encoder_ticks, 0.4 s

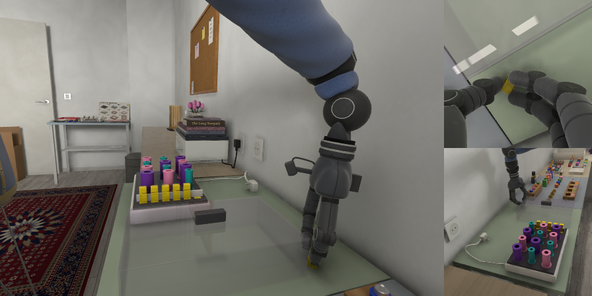R joints 116 36 -131 76 -77 31 69, 870 -415 36, -13 1 -99, 56 83 -7, 6, tips 0 -31 177, 15 -3 167, -15 -3 168. Torso joints 503. Base. Camera 556 -750 301, 32 93 -18, 95 -32 4
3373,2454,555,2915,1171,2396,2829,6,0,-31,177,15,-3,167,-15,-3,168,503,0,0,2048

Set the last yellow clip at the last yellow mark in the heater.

3386,2451,550,2914,1165,2406,2826,0,0,-26,174,15,-4,167,-15,-8,165,503,0,0,2048
